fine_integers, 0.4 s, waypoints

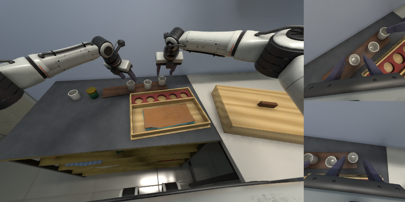R 702 -140 118, 49 -1 -87, -3 -100 -1, 71. L 689 83 100, 44 -22 -87, -45 -89 0, 71. Base. Camera 148 -8 473, 67 -6 -74, -10 -100 0
70244,-14024,11834,30401,-422,7894,7106,68879,8259,10037,28513,-6749,7492,7112,0,0,0

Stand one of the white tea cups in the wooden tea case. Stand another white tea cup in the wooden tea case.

72394,-13739,8587,30358,-173,8043,7105,69387,8157,8607,28536,-6660,7563,7112,-1,6,0
